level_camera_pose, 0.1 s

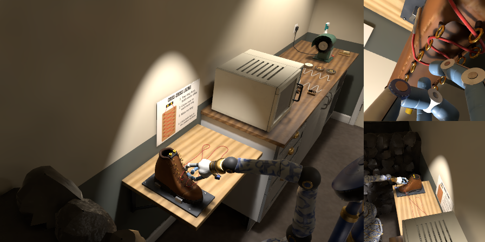R 86 1079 1209, -71 56 43, -54 -4 -84, 23, tips 0 27 99, 14 8 146, -13 8 146. Base. Camera 2038, 3 54 84, 100 -5 0
R522770552429556543446496416023t500500500i500500500m500500500 B500500500

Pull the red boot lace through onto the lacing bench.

R521770552430556544447499415023
